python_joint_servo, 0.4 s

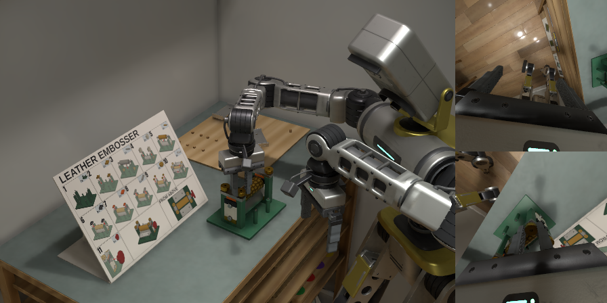R joints 85 49 -76 112 90 -100 -30, 409 -195 137, 0 0 -100, 100 3 0, 25. L joints 123 45 -97 111 -62 97 -113, 368 165 263, 0 0 -100, 0 -100 0, 110. Torso joints 413. Base. Camera 862 1045 1045, -27 -81 -51, -95 32 -1
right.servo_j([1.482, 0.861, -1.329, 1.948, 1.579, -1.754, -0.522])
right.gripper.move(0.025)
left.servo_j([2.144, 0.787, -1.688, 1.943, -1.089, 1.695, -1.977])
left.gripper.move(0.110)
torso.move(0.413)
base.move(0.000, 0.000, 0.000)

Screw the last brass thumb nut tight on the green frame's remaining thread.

right.servo_j([1.460, 0.859, -1.306, 1.943, 1.568, -1.767, 0.425])
right.gripper.move(0.000)
left.servo_j([2.145, 0.785, -1.687, 1.942, -1.088, 1.696, -1.977])
